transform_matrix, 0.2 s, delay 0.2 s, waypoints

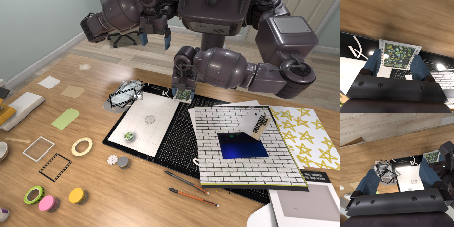R 558 -171 936, 0 0 -100, 0 100 0, 94. L 647 -14 774, 0 -1 -100, -7 100 -1, 70. Camera 1141 129 1272, -57 -25 -78, -36 93 -3
right matrix: -1.000 0.001 0.001 0.558 0.001 1.000 0.003 -0.171 -0.001 0.003 -1.000 0.936; gripper: 0.094
left matrix: -0.998 -0.068 -0.001 0.647 -0.068 0.998 -0.006 -0.014 0.001 -0.006 -1.000 0.774; gripper: 0.070

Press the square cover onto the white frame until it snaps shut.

right matrix: -1.000 0.001 0.000 0.558 0.001 1.000 0.000 -0.171 0.000 0.000 -1.000 0.936
left matrix: -0.998 -0.067 0.007 0.647 -0.067 0.998 -0.005 -0.015 -0.006 -0.006 -1.000 0.761
